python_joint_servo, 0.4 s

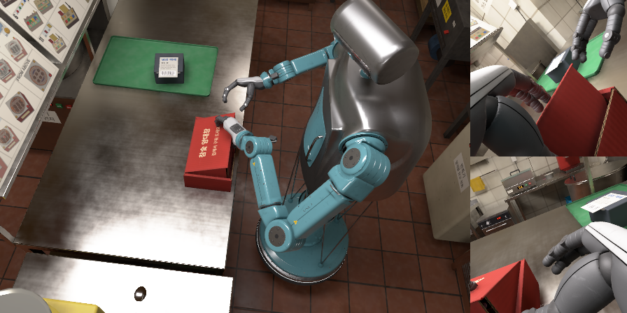R joints -17 44 -15 131 3 -29 103, 403 -183 978, 42 78 -47, 88 -47 0, 60, tips 15 9 124, 21 84 125, 4 84 125. L joints 37 27 -64 119 15 -51 32, 413 -41 972, 26 -30 -92, -62 68 -40, 82, tips 15 1 124, 22 -97 125, 4 -94 125. Torso joints 384. Base. Camera 363 790 2115, 1 -54 -84, -100 -9 4
right.servo_j([-0.293, 0.761, -0.253, 2.283, 0.061, -0.507, 1.806])
right.gripper.move(0.060)
right.move_thumb(0.015, 0.009, 0.124)
right.move_index(0.021, 0.084, 0.125)
right.move_middle(0.004, 0.084, 0.125)
left.servo_j([0.648, 0.471, -1.120, 2.075, 0.254, -0.894, 0.558])
left.gripper.move(0.082)
left.move_thumb(0.015, 0.001, 0.124)
left.move_index(0.022, -0.097, 0.125)
left.move_middle(0.004, -0.094, 0.125)
torso.move(0.384)
base.move(0.000, 0.000, 0.000)

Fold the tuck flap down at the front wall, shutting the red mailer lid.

right.servo_j([-0.293, 0.760, -0.254, 2.284, 0.060, -0.508, 1.806])
left.servo_j([0.665, 0.466, -1.155, 2.083, 0.315, -1.010, 0.546])
left.gripper.move(0.074)
left.move_thumb(0.014, -0.002, 0.124)
left.move_index(0.021, -0.088, 0.126)
